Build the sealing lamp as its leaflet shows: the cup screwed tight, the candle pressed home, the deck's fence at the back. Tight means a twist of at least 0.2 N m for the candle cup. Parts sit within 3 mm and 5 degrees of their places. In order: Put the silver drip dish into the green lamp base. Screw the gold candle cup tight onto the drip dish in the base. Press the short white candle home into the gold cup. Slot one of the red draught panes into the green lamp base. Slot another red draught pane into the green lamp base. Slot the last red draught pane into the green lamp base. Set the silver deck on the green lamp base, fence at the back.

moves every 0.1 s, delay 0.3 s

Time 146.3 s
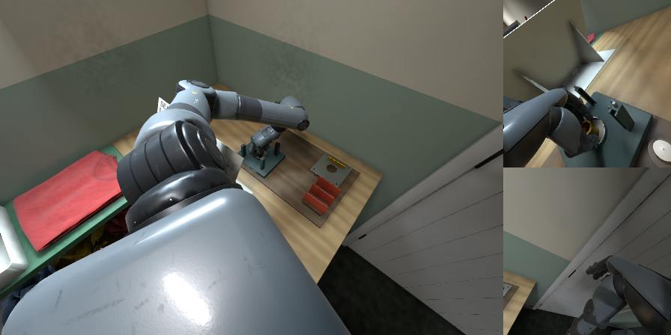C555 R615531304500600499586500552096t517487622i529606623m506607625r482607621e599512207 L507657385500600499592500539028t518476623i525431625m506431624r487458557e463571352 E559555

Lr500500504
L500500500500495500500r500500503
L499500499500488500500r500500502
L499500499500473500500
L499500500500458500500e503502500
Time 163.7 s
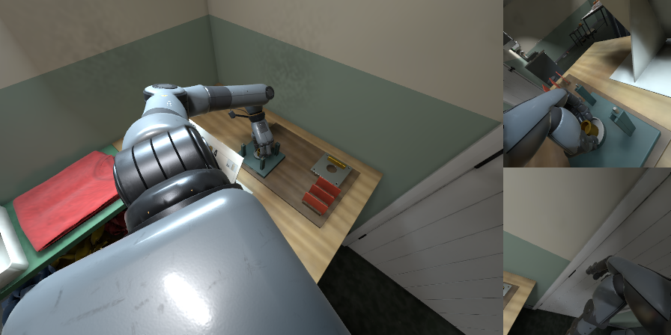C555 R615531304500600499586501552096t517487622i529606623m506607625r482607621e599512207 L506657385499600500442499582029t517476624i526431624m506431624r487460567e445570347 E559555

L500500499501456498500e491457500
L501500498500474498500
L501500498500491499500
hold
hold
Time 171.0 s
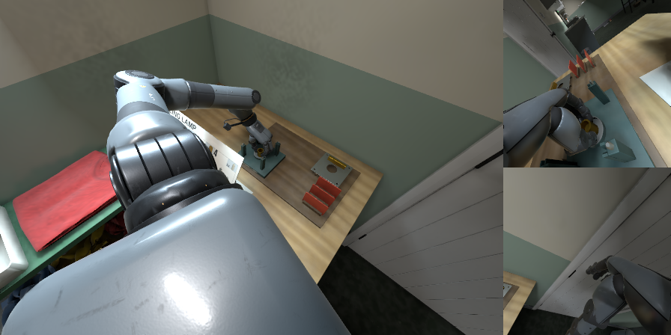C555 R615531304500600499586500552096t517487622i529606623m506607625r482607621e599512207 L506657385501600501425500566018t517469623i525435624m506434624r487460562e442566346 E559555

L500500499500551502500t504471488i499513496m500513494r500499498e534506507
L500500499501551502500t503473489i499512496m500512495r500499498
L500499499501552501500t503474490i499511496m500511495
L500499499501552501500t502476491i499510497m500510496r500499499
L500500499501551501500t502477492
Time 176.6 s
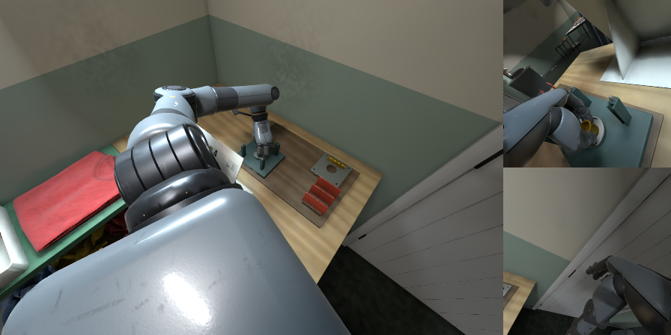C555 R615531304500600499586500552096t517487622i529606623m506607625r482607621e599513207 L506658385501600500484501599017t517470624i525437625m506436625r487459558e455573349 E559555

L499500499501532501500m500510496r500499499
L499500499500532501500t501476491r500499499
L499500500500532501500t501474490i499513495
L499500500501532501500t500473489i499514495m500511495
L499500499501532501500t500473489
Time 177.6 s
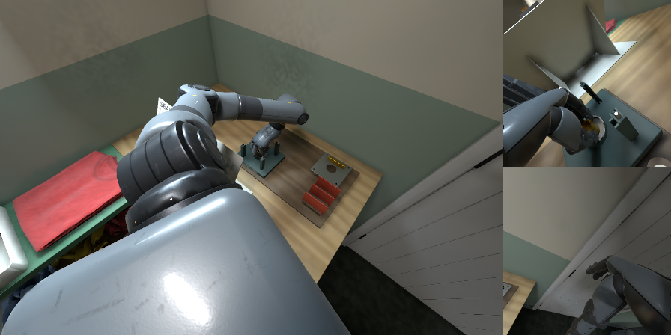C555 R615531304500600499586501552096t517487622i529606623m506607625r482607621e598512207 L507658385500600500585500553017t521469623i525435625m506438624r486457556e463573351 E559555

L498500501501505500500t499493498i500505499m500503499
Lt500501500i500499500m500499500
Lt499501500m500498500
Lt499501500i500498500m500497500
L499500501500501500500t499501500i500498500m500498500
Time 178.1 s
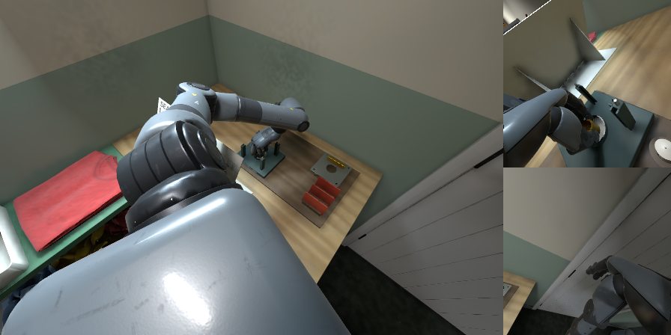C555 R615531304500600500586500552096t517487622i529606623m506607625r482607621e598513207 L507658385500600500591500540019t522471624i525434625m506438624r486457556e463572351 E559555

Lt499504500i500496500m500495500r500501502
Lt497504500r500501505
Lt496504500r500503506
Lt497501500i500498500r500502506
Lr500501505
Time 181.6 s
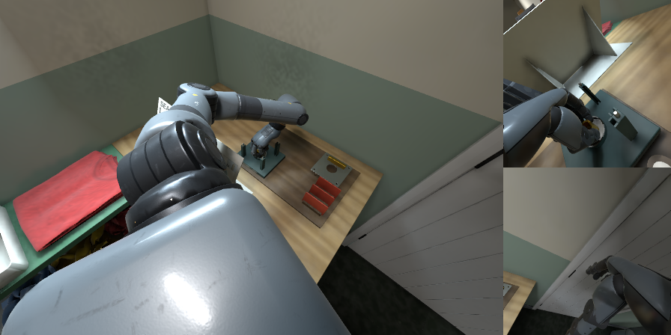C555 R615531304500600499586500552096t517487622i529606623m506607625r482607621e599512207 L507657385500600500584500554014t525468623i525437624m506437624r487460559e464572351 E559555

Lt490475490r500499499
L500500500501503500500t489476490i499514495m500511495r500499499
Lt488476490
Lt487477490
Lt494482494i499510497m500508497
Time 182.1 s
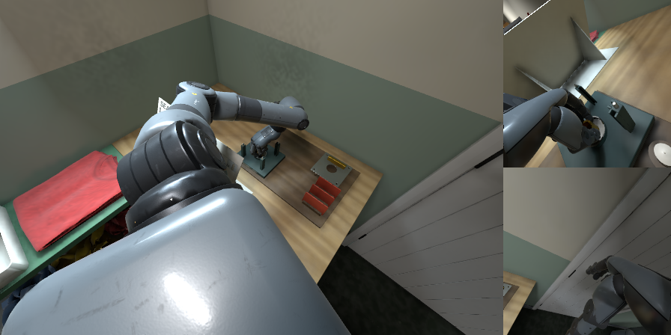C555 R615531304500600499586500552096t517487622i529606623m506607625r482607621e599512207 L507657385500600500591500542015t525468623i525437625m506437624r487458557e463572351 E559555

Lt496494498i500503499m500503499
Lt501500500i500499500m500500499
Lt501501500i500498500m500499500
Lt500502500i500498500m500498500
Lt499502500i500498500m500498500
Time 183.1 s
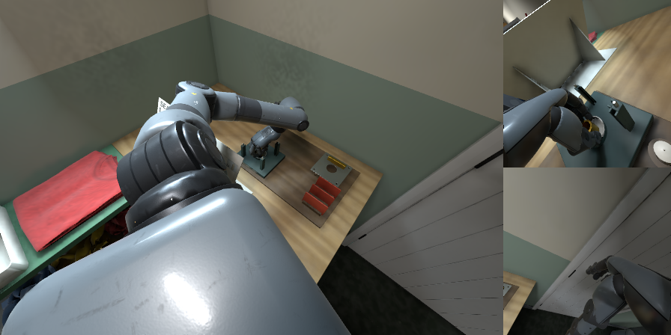C555 R615531304500600499586500552096t517487622i529606623m506607625r482607621e599512207 L507657385500600500591499541028t523475623i526431625m506431624r487458559e463572351 E559555

Lr500501504
Lt499500500
hold
hold
hold
L500487500e499485505
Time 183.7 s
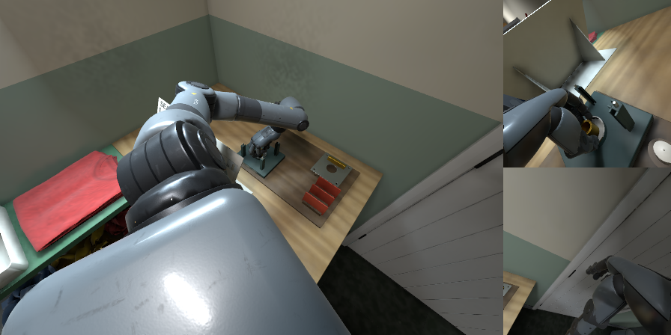C555 R615531304500600499586500552096t517487622i529606623m506607625r482607621e599512207 L507657385500600500591499541030t517476623i526431625m506430624r487460566e463572351 E559555

L500473500500499500500e496474508
L500467501500496500500
L500469502499491500500t499501500i500498500m500499500
L502474506499483500500
L504481509499476500500
L505490512500469500500
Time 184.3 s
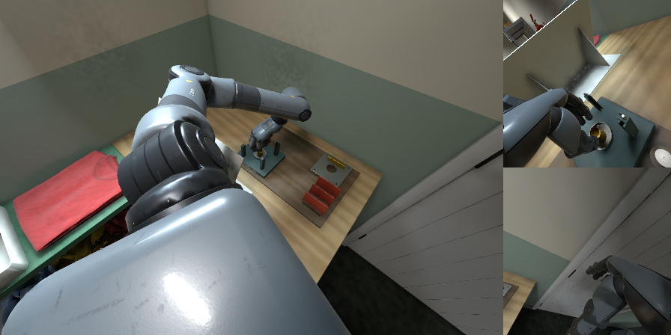C555 R615531304500600499586500552096t517487622i529606623m506607625r482607621e599512207 L507644386501600501588499547030t517476623i526430625m506430624r487460566e461562354 E559555

L505497513500463500500
L505500514499460500500
L505501514499460500500
L505501514500459500500
L506501514501459500500
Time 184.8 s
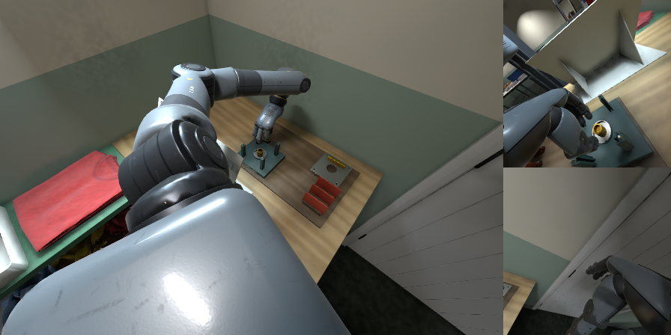C555 R615531304500600500586500552096t517487622i529606623m506607625r482607621e598512207 L510639392500600500544500590032t517477623i526429625m506429624r487460566e465564354 E559555

L505502514501459500500
L505502514500459499500e492497500
L505501515500459499500
L505501515501459500500
L505501514501460500500
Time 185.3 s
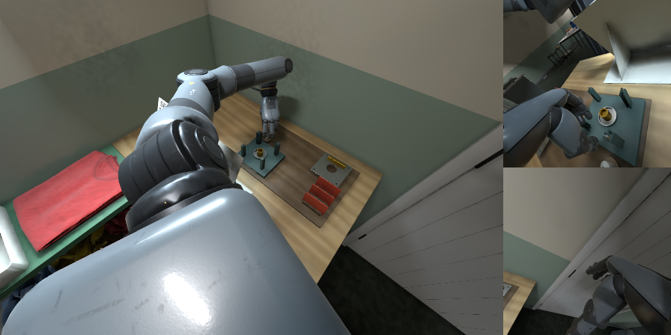C555 R615531304500600500586500552096t517487622i529606623m506607625r482607621e599512207 L513641400499600499467500595032t517477623i526429625m506429624r487460566e466565354 E559555

L505502514501461499500
L505506512501464499500
L504512510501470500500
L503516507501478499500e491499499
L502519505501485499500
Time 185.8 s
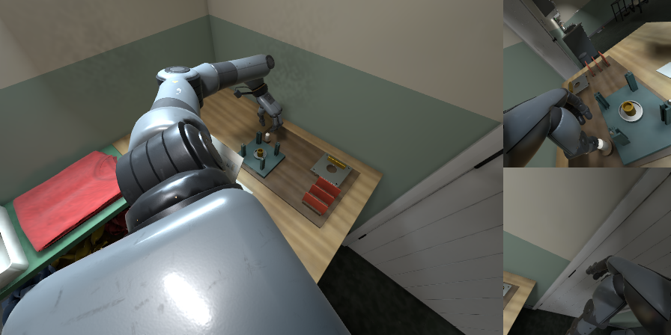C555 R615531304500600500586500552096t517487622i529606623m506607625r482607621e599513207 L516642408499600499411500546032t517477623i526429625m506429624r487460566e454563352 E559555

L501520502501492500500
L500518500
L500510500
hold
hold
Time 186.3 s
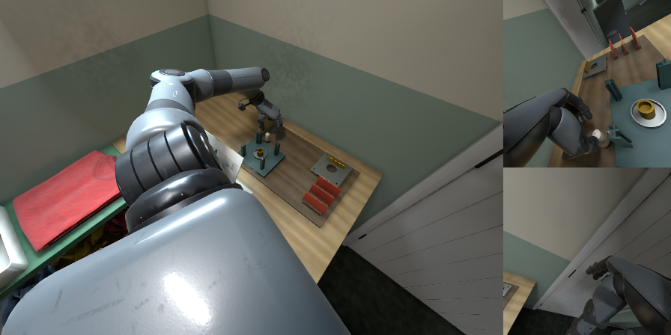C555 R615531304500600499586500552096t517487622i529606623m506607625r482607621e598512207 L517651410500600499403500523032t517477623i526429625m506429624r487460566e452564351 E559555

L500500499500500500500
L499501500
L497504500
L496507500
L496512500
L498515500t500497500i500502500m500502500
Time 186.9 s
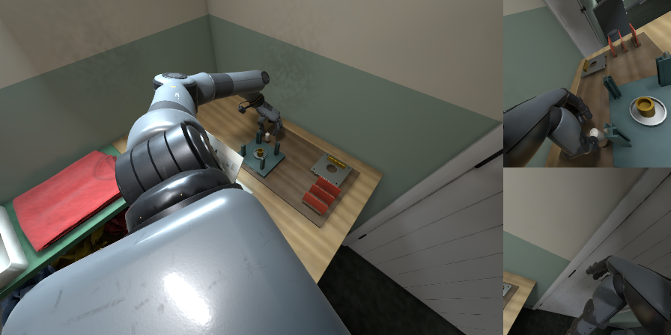C555 R615531304500600499586500552096t517487622i529606623m506607625r482607621e598512207 L517653410500600500403500523032t517477623i526429625m506429624r487460566e454566351 E559555

L499514500t500495500i500505500m500504500
L500511500
L500506500t500496500i500505500m500504500
Lt500497500i500505500m500504500
Lt500497500i500505500m500504500
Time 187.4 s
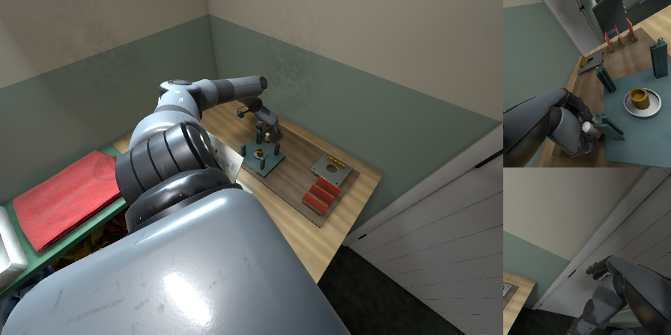C555 R615531304500600499586500552096t517487622i529606623m506607625r482607621e598512207 L515660410500600499403500523026t517474623i525432625m506432624r487460566e456571350 E559555

Lt500497500i500505500m500504500
Lt500496500i500505500m500504500
Lt500496500i500505500m500504500
Lt500499500i500501500m500499500
Lt501495499i500502499m500501499
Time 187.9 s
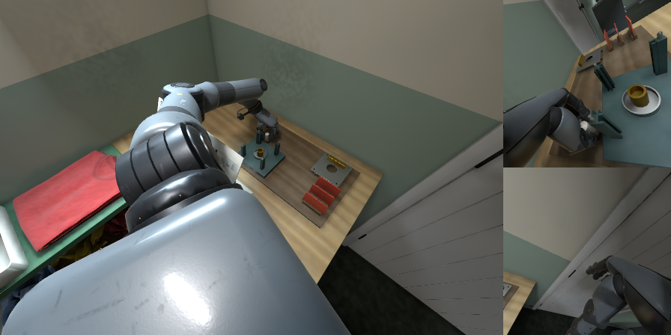C555 R615531304500600499586500552096t517487622i529606623m506607625r482607621e599512207 L515661410500600500403500523015t517470623i525439625m506437624r487460566e457571350 E559555

Lt501491497i500504498m500504498r500500497
Lt501489497i500506498m500505498
L500498500t501490497m500505498r500500497
L500487500t501490497i499507498m500506498r500500497
L500474500r500500497
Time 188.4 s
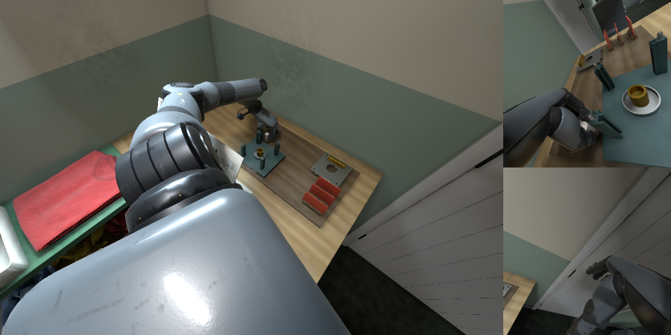C555 R615531304500600499586500552096t517487622i529606623m506607625r482607621e599512207 L515661410500600500403500523011t517467623i525440625m506439624r487460565e457571350 E559555

L500465499r500500497
L500461498e485472502
L499462495r500499497e485469501
L498466491500500501500
L495476483
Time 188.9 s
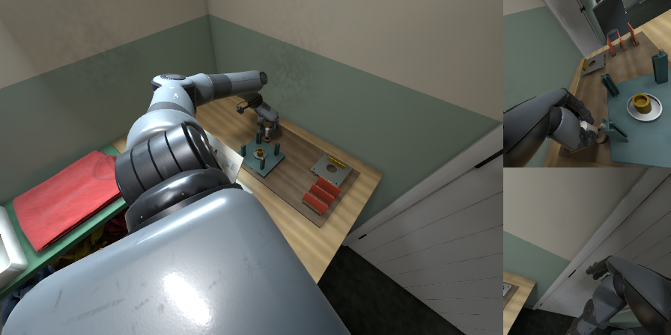C555 R615531304500600499586501552096t517487622i529606623m506607625r482607621e598512207 L515651410500600500403500523011t517467623i525441625m506439624r487460560e452565351 E559555

L492488475500500501500r500499499
L489502467500499502500
L488513462500499502500
L489519464500499502500
L490520469
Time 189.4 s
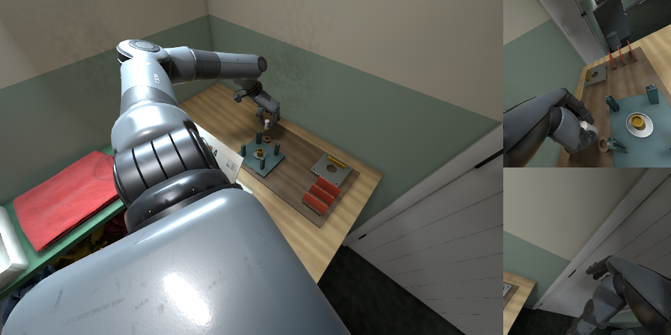C555 R615531304500600499586501552096t517487622i529606623m506607625r482607621e599512207 L512636402498600501402498522011t517467623i525441625m506439624r487458557e441544349 E559555

L493518478500500501500
L495514486500500501500
L498508493
hold
hold
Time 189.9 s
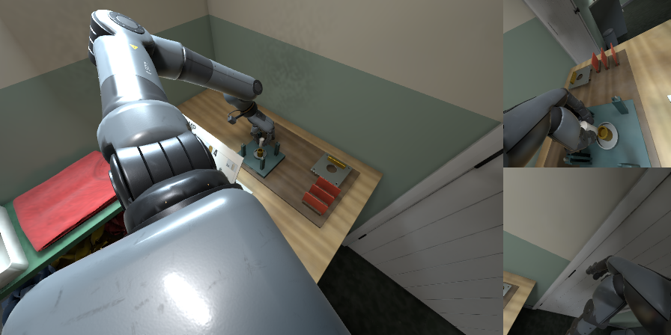C555 R615531304500600499586500552096t517487622i529606623m506607625r482607621e599512207 L507646385495600502402495520011t517467623i525441625m506439624r487458557e438538347 E559555

hold
L500500500500500499500
L499501500501500498500
L499504500
L499505500
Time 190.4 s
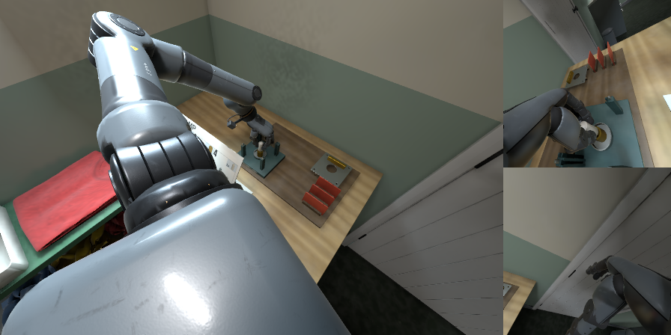C555 R615531304500600499586500552096t517487622i529606623m506607625r482607621e598512207 L507647384495600501402495520011t517467623i525441625m506439624r487458557e438539347 E559555

L500506500
L500505500
L500503500
hold
hold
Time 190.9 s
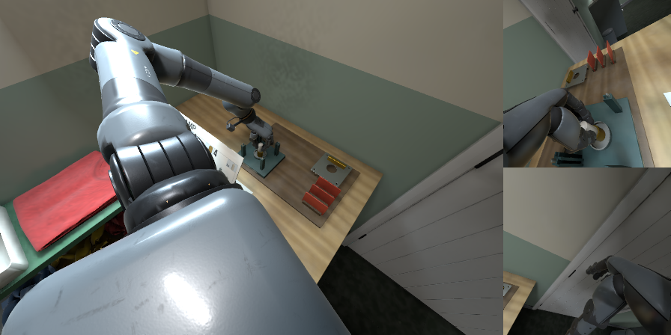C555 R615531304500600499586500552096t517487622i529606623m506607625r482607621e599512207 L506650384496600502402496520011t517467623i525441625m506439624r487458557e437541347 E559555

hold
L500503500t502483495i499509497m500508497r500499500
L500507500t503479492i499512496m500510496
L500510500t503478492
L500510500i499512496m500511496
L499512499
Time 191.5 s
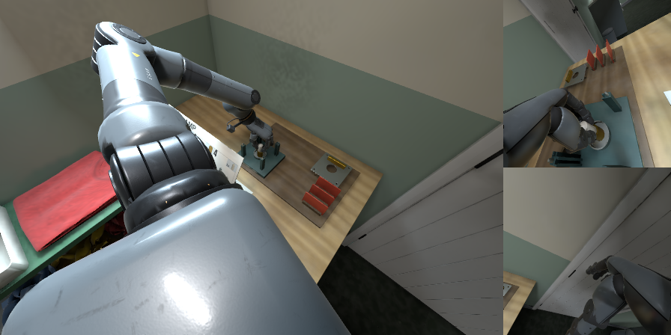C555 R615531304500600500586500552096t517487622i529606623m506607625r482607621e599512207 L506652385496600502402496520009t517467623i525442625m506440624r486457557e437543347 E559555

L499514500500500500500t503478492
L498515500
hold
hold
L497510501
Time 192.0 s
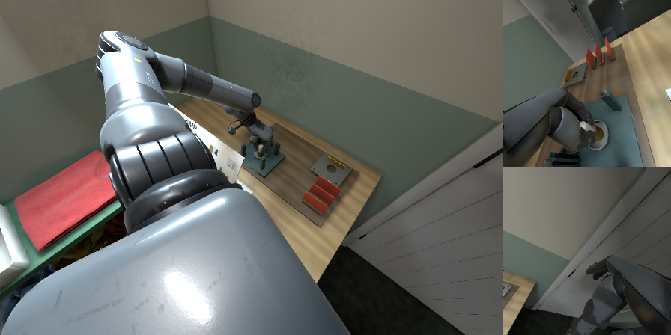C555 R615531304500600500586500552096t517487622i529606623m506607625r482607621e599513208 L507653386497600504402497520009t517468623i524443624m506441624r486457557e437545348 E559555

L497505500e502498502
L498501500
L499498500
L499498500
hold
hold
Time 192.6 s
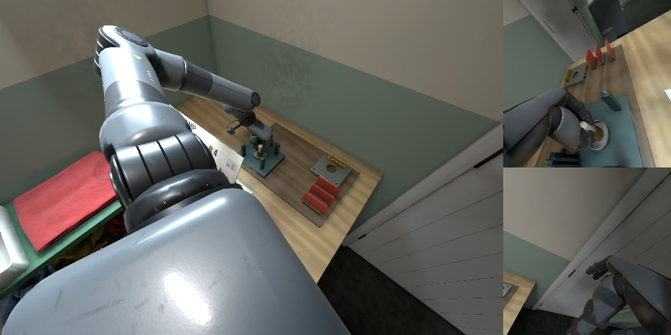C555 R615531304500600499586500552096t517487622i529606623m506607625r482607621e598512207 L506652384497600503402496520009t517467623i524443625m506441624r486457557e437543347 E559555

hold
Lt502483494i499509496m500508496
Lt500494499i500503499m500503499
Lt500501500i500499500m500499500
Lt500501500i500499500m500499500
Lt500501500i500498500m500498500
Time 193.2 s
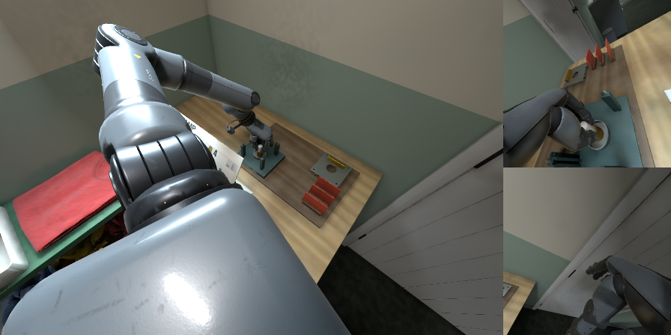C555 R615531304500600499586500552096t517487622i529606623m506607625r482607621e598512207 L506652384497600503402496520009t517467623i524442625m506440624r486457557e437543347 E559555

Lt500502500i500498500m500498500
Lt500505500i501493500m500495500r500501501
Li501492500m500494500r500501505
Li501494500m500496500r500501505
Lt500501500i500498500m500499500r500501505
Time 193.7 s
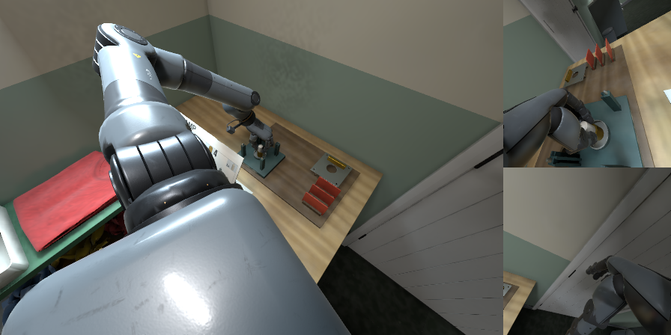C555 R615531304500600499586500552096t517487622i529606623m506607625r482607621e599512207 L506652385497600503402496520016t517470624i525439625m506437625r486457557e437543347 E559555

Li500501500r500501505
Lr500501504
hold
Lr500500501
hold
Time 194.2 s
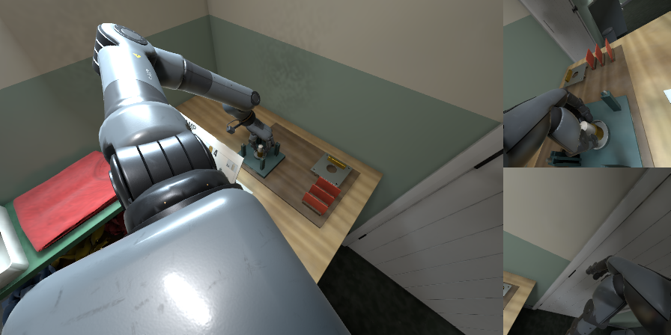C555 R615531304500600499586500552096t517487622i529606623m506607625r482607621e599512207 L506652384497600503402496520025t517474624i525433625m506433625r487459565e437543347 E559555

hold
L500486500
L501473499500501500500
L505468496500505500500
L510470492499509500500t500497500i500502500m500503500
L517476488499516499500t500494499i500503499m500503499
L524483484499524499500t500498500i500502500m500502500
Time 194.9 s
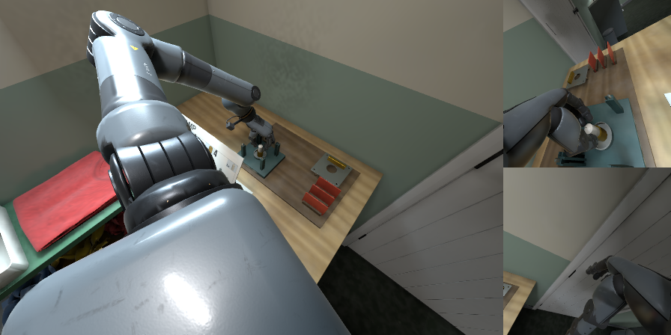C555 R615531304500600499586500552096t517487622i529606623m506607625r482607621e599512207 L507644384497600503403496522025t517474624i525433625m506433625r487460566e439533346 E559555

L530493479498531499500
L536501476498536499500t500501500e508555510
L540505474499539499500e524559512
L543506472499541499500e538554512
L543506471498541500500e548545510
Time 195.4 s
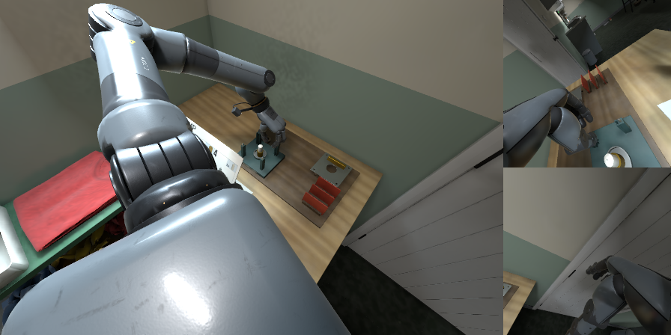C555 R615531304500600500586500552096t517487622i529606623m506607625r482607621e599513207 L519635375500600502421499561019t517471624i525435625m506435625r487460566e441546349 E559555

L542506471498541500500
L542506472498541500500
L542506472498541501500
L542506472498540501500
L540507473499538501500
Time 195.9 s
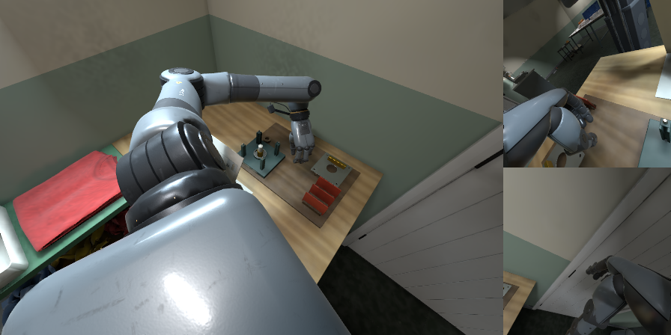C555 R615531304500600499586500552096t517487622i529606623m506607625r482607621e598512207 L543638360501600498488502599019t517471623i525435625m506435625r487460566e468570353 E559555

L535509476499533501500e559502486
L529510480499527501500e550495486
L520510486500520500500e536493489
L512510491500513500500e524493492
L505506496e512496496
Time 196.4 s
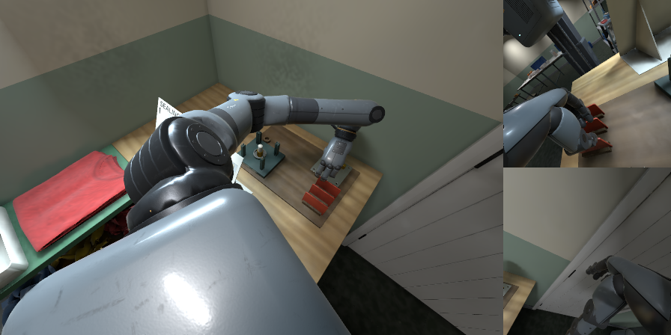C555 R615531304500600499586500552096t517487622i529606623m506607625r482607621e598512207 L564643345497600495555506583019t517471623i525435625m506435625r487460566e502574346 E559555

L501502499
hold
hold
L502503500500501500500
L504507500
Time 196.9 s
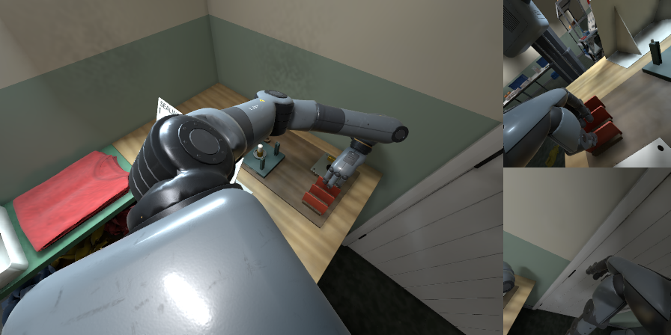C555 R615531304500600499586500552096t517487622i529606623m506607625r482607621e598512207 L568646342495600495568507573019t517471623i525435625m506435625r487460566e509573344 E559555

L504510500
L503512501t500498500i500504500m500503500
L501512500t500496500i499506500m500505500
L500510500i499506500m500505500
Lt500496501i499507500m500506500
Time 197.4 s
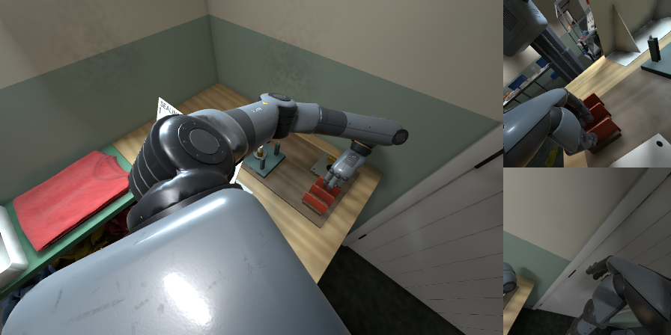C555 R615531304500600499586500552096t517487622i529606623m506607625r482607621e598512207 L570648342495600495568507573019t517471623i525435625m506435625r487460566e511574342 E559555

Lt500496500i499507499m500506499
Lt500495500i499506499m500506500
Lt500494500m500505500
Lt500498500i500501500m500501500
Lt501495498i500503499m500501498
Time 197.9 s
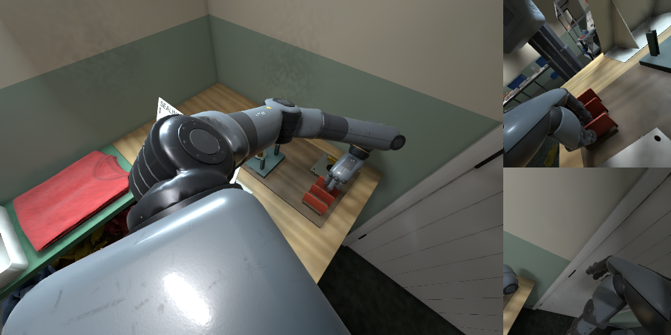C555 R615531304500600499586500552096t517487622i529606623m506607625r482607621e598512207 L570653342495600495569507572003t517465624i524446625m506445624r487460566e513575340 E559555

Lt501491496i500505498m500503497r500500497
Lt502487495i499507497m500505497
L500498500t501488496r500500497
L500488500m500505498r500500497
L499476500i499507497r500500497
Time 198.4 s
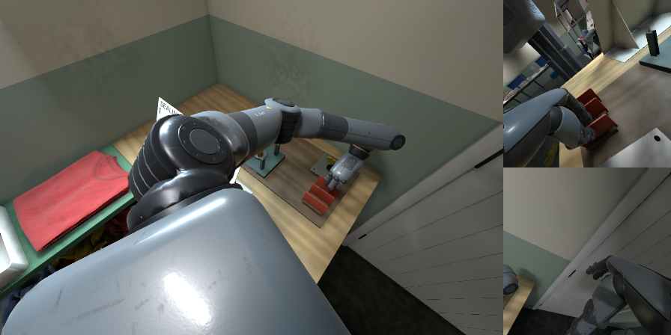C555 R615531304500600499586500552096t517487622i529606623m506607625r482607621e598512207 L570653342495600495569507573000t517463623i524447625m506447624r487459565e513575340 E559555

L496469502500497500500r500500497
L491468505500493500500e481481518
L484471510500487500500r500499497e474475522
L477474515500480500500
L469480520500473500500
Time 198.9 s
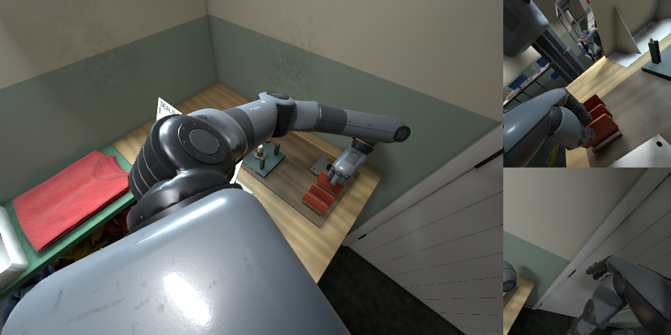C555 R615531304500600499586501552096t517487622i529606623m506607625r482607621e598512207 L569644343496600495567506574000t516462623i524448624m506447624r487459560e509572344 E559555

L462486524500467500500t502488496r500499499
L458490527500463500500
L456492528500462500500
L456492528500462500500
L457492528500462500500
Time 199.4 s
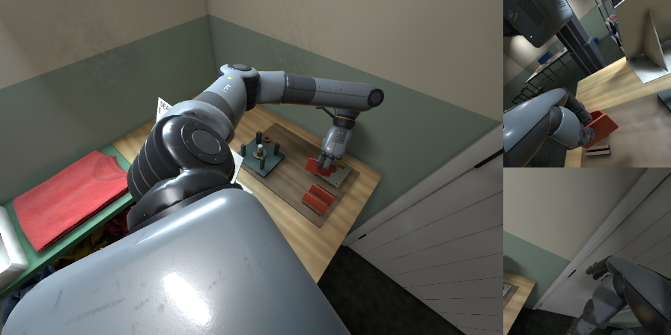C555 R615531304500600499586501552096t517487622i529606623m506607625r482607621e598512207 L553631353498600495524505597000t516462623i524448624m506447624r487458557e479560356 E559555

L458494527500463500500
L460496525500465500500
L466498522500470500500
L473500518500476500500
L481504512500483500500
